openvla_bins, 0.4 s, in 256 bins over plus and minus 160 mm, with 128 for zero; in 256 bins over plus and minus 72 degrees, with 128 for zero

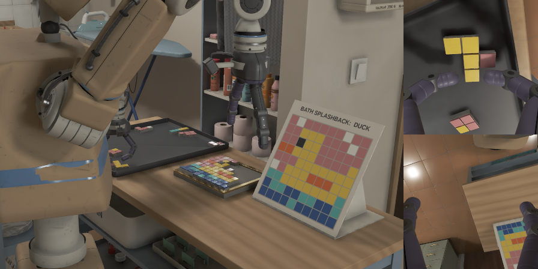R 83 -11 1081, -1 95 31, -34 -30 89, 126, tips 0 -74 146, 0 74 147. L -270 87 1851, -1 95 31, -94 10 -33, 28, tips 0 23 130, 0 -22 131. Base. Camera 688, 1 -95 -32

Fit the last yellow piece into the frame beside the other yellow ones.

128 128 128 128 128 128 255 128 128 128 128 128 128 127 129 129 128 128 128 59 128 125 128 128 130 128 128 128 128
